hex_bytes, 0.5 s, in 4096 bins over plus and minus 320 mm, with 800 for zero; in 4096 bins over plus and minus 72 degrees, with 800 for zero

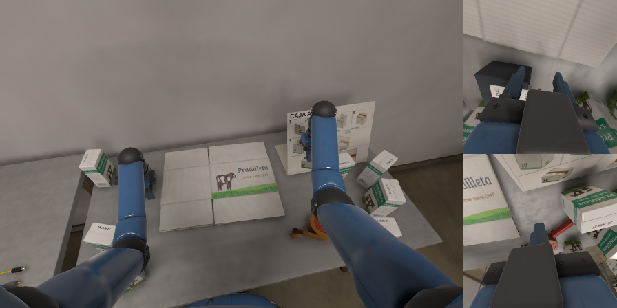R 314 691 529, 6 100 -8, 99 -5 16, 0. L -336 801 444, 1 100 2, 19 2 -98, 60. Base. Head 0 52. Camera 880, 0 78 62, 100 0 0

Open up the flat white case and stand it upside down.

8166A194B8168392FDFFF80E80282F7E27EE8465CC800800800800800
